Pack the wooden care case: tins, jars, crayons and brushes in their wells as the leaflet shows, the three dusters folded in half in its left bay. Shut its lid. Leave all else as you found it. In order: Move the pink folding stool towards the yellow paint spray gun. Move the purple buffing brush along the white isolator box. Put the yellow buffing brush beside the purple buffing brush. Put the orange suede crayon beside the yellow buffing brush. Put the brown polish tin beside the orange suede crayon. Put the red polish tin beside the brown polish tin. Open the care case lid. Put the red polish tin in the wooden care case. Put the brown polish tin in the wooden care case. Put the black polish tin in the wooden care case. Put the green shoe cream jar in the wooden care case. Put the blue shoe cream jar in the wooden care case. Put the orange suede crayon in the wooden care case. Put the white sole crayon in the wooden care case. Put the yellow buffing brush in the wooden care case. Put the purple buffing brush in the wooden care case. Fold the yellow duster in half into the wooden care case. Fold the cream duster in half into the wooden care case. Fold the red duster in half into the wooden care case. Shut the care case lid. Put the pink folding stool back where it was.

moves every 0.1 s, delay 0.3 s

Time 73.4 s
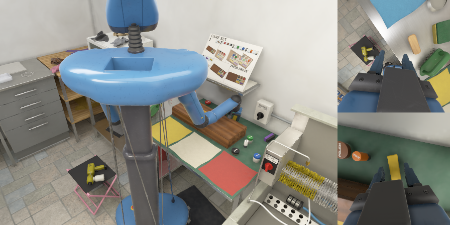C534 R624765628515592535591501458056e555720562 L418736659502594535600500496050e417724573

hold
hold
R502503502500500500495
hold
hold
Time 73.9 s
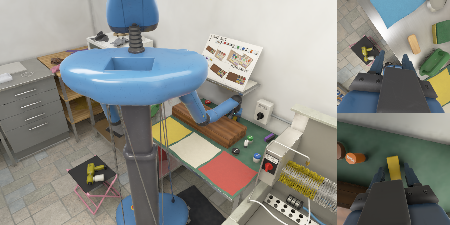C534 R624768628513594532591501458056e556720563 L418736659502594535600500496050e417724573

R502503501500500500495
R502503501500500500495
R502503501500500500495
R502503502500500500495
R502503502500500500495
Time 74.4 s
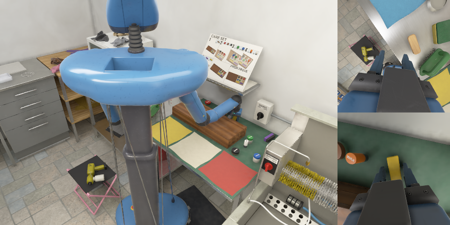C534 R624768628514594532591501457049e556720563 L418736659502594535600500496050e417724573

R502503502500500500495
R502503502500500500495
R502503502500500501495
R502503501500499501495
R502503501500500500495
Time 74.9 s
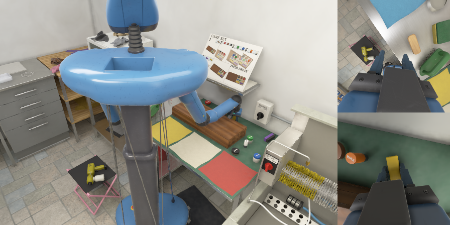C534 R624768628514594532590501457036e556720563 L418736659502594535600500496050e417724573

hold
R502505502499500500495
hold
R502505502500500500495
hold
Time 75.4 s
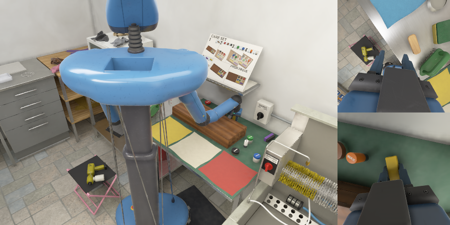C534 R624767628514594532591501458029e556720563 L418736659502594535600500496050e417724573

hold
R502497497500501500500
R503490491500503500500
R508492485500507500500
R513498479500510500500
R515501477500512501500
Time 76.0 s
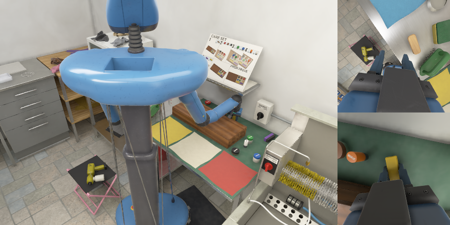C534 R624765627514594532590501456029e556720562 L418736659502594535600500496050e417724573

R516501477500512501500
R519502475499511500500
R523503473499510500500
R525502473500509500500
R525502473500508500500
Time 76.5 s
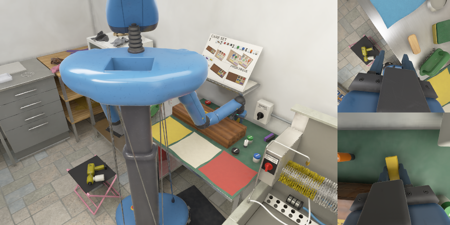C534 R632763613520594528578502438029e556721557 L418736659502594535600500496050e417724573

R524503472500507500500
R525503471500506500500
R525502472499504500500
R525503473499502500500
R525503473
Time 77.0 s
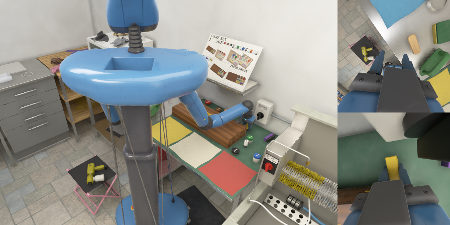C534 R643763598523594525569502428029e559720554 L418736659502594535600500496050e417724573

R525503473
R523505475
R520508479
R513513486
R507515493
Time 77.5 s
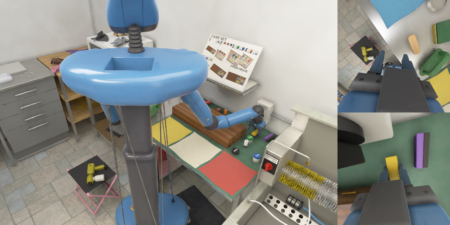C534 R657763581524594524567502426029e569716549 L418736659502594535600500496050e417724573

R503511498
hold
hold
hold
hold
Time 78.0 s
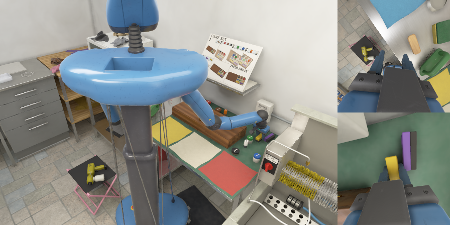C534 R660767577524594524567502426029e571715548 L418736659502594535600500496050e417724573

R503505501500500500519
hold
hold
R503504501
hold
hold
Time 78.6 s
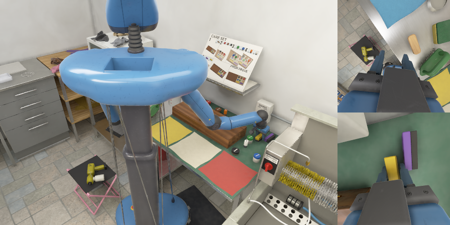C534 R660767577524594524567502426043e571715548 L418736659502594535600500496050e417724573

hold
R502492501
R501482502
R496479508500501498500
R490482516501501497500
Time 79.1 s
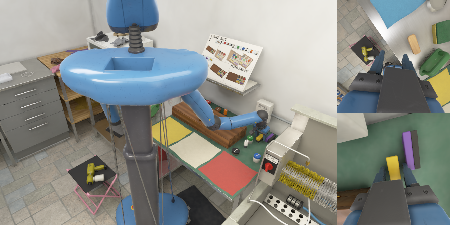C534 R660766577524594524567502426048e571715548 L418736659502594535600500496050e417724573

R484490524502500496500
R479499530503500496500
R477505532504499497500
R477507532503499498500
R477509532501498498500
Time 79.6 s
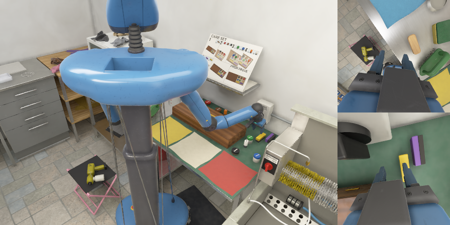C534 R652757586530592527567500425048e562720549 L418736659502594535600500496050e417724573

R477510531500497499500
R476510531500497500500
R476509531
R476507531501499501500
R475505531
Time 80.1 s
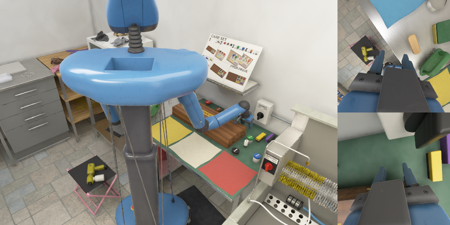C534 R639760601532590530569499428048e553723551 L418736659502594535600500496050e417724573

R475504531
R476504532
R476504532
R475504532
R475504531
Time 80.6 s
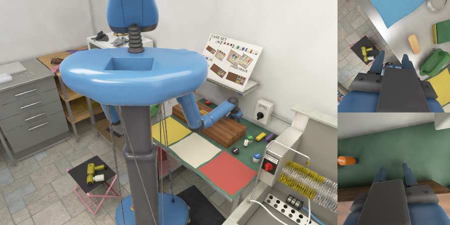C534 R624762617531590531570500429048e546725554 L418736659502594535600500496050e417724573

R476504531
R477504532
R481504533
R498505530
R514505526
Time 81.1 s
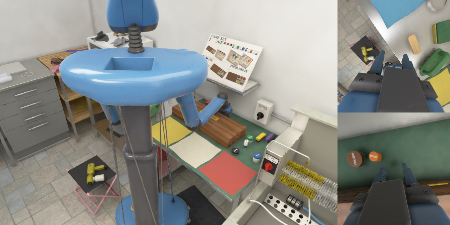C534 R609762634531590531570500429048e542725558 L418736659502594535600500496050e417724573

R519505521
R516505516
R510504509
hold
hold
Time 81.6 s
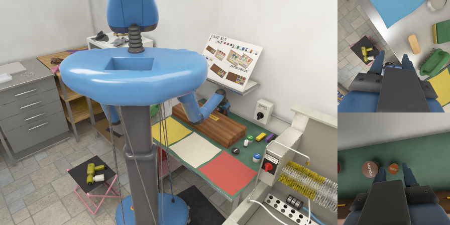C534 R611764647531590531570501429048e546721568 L418736659502594535600500496050e417724573

hold
R501503502499500500495
R502503502
R502503502500500500500
R502503502
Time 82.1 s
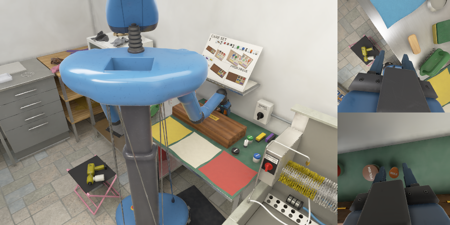C534 R612764648531590531570500429048e548720570 L418736659502594535600500496050e417724573

R502503502500500500495
hold
R501502502500500500495
hold
R502503502500500500495
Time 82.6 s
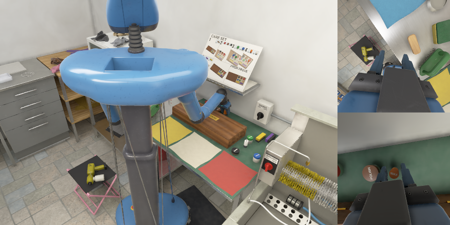C534 R612764649531590531570500429040e548720570 L418736659502594535600500496050e417724573

hold
R502504501500500500495
hold
R501503502500499500495
hold
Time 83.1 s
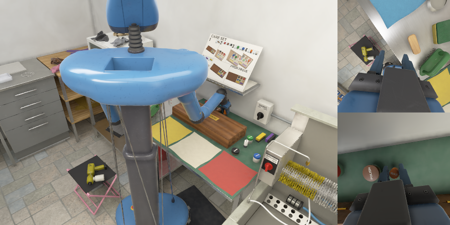C534 R612764649531590531570500429025e548720570 L418736659502594535600500496050e417724573

hold
hold
R502502502499501500495
R502501500
R500497494500500500500
R499494485
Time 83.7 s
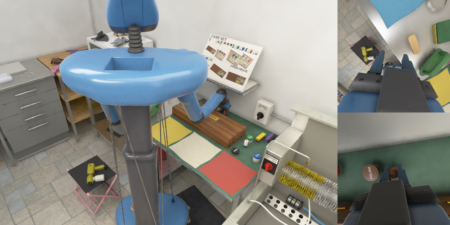C534 R612764649531590531570500429023e548720570 L418736659502594535600500496050e417724573

R504495474
R510499465
R515502463
R520503464
R524503467
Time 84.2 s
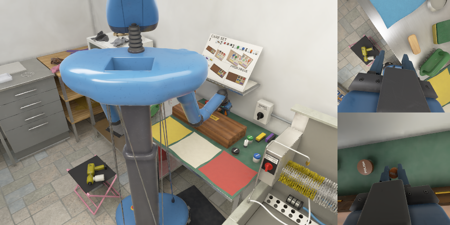C534 R613760637531590531570500429023e545723562 L418736659502594535600500496050e417724573

R527503470
R528502470
R528502470
R528502470
R528502469
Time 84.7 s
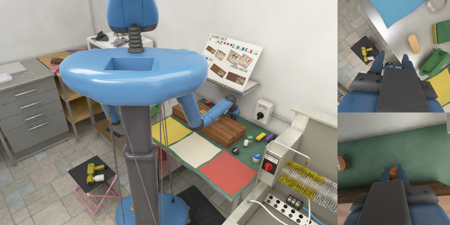C534 R624760620531590531570500429023e546725556 L418736659502594535600500496050e417724573

R527498469
R527494470
R526490471
R525488471
R525488470
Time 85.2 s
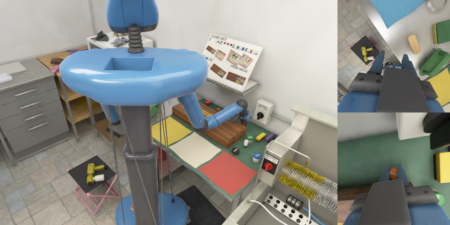C534 R639759602531590531570500429023e552724552 L418736659502594535600500496050e417724573

R524492469
R524497468
R523501466
R523502465
R520504464
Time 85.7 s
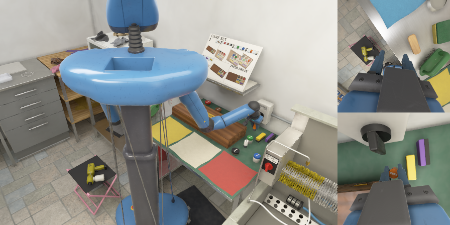C534 R652752585531590531570500429023e561721549 L418736659502594535600500496050e417724573

R513506463
R505509463
R502516471
R501523482
R501525492
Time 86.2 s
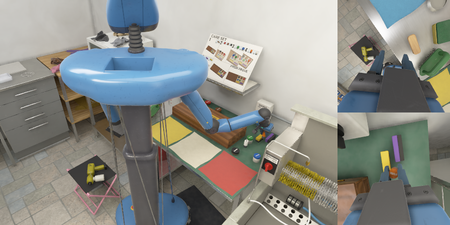C534 R660753565531590531570500429023e567718542 L418736659502594535600500496050e417724573

R502522499
R503514501
hold
hold
hold
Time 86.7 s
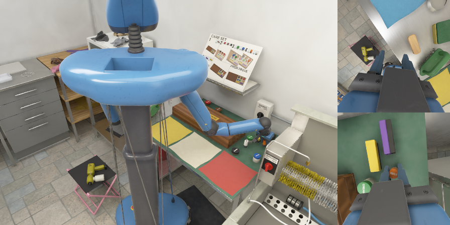C534 R660763557531590531570500429023e566719539 L418736659502594535600500496050e417724573

hold
hold
R503503501
hold
hold
hold
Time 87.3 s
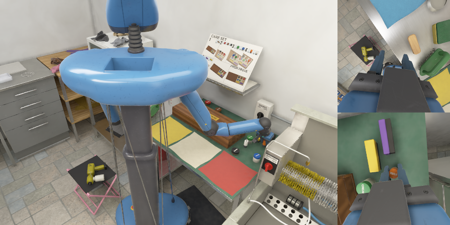C534 R660763557531590531570500429023e566719539 L418736659502594535600500496050e417724573

R503503501
R503505501
hold
hold
hold
R502503500500500501540
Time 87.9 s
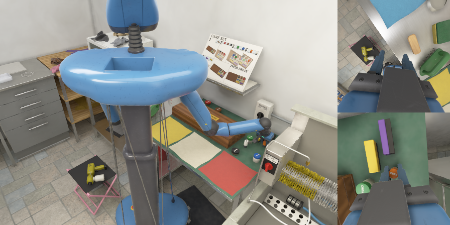C534 R660764557531590531570500429023e566719539 L418736659502594535600500496050e417724573

R502503500500500501540
R502503501500500500540
R502503501500500500540
R502503501500500500537
hold
hold
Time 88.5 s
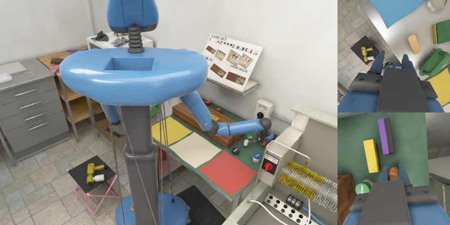C534 R660764557531590531570500429035e566719539 L418736659502594535600500496050e417724573

hold
hold
hold
hold
hold
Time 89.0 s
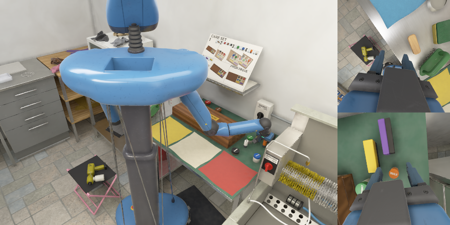C534 R660764557531590531570500429073e566719539 L418736659502594535600500496050e417724573

R502491500
R500480500
R498475506
R495476515
R493487527
R491500538
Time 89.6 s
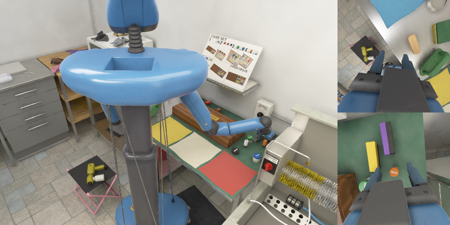C534 R660759557531590531570500429072e566719539 L418736659502594535600500496050e417724573

R490505543
R490506543
R488508541
R486510539500499500500
R483513538
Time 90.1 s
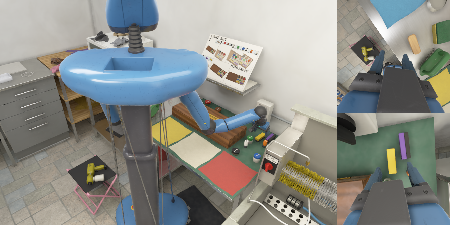C534 R654752572531590531570500429072e563720544 L418736659502594535600500496050e417724573

R480515536500498500500
R479515536
R479514536500498500500
R478510536
R477506536501499500500
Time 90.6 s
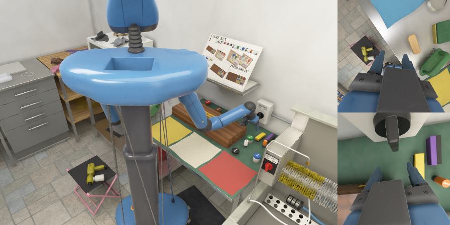C534 R643758595530590531572500430072e555723551 L418736659502594535600500496050e417724573

R477504536501499500500
R476503536
R476503536500499500500
R476503536500498500500
R477503536501498500500
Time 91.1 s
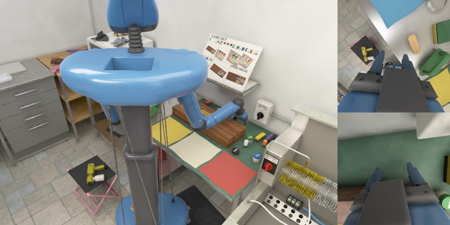C534 R631761613530590532573500432072e550724554 L418736659502594535600500496050e417724573

R477503537
R476504537500499500500
R477504537500499500500
R479503538
R481502540
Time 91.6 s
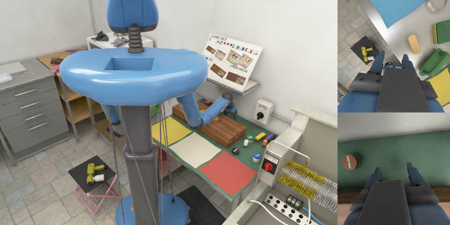C534 R615761634530589533574500433072e545724561 L418736659502594535600500496050e417724573

R482502540
R484504538499499501500
R489511530497499503500
R495518521495500505500
R499520512494500506500
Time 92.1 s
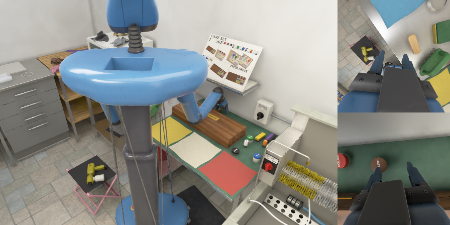C534 R604761652530589533575500434072e545721569 L418736659502594535600500496050e417724573

R501517507495500505500
R502511504
R502505502499500501500
hold
hold
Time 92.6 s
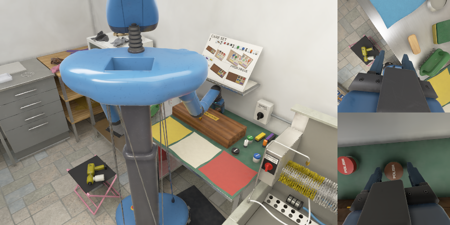C534 R600768662522594525575500434072e549715581 L418736659502594535600500496050e417724573

hold
hold
R502504503
hold
hold
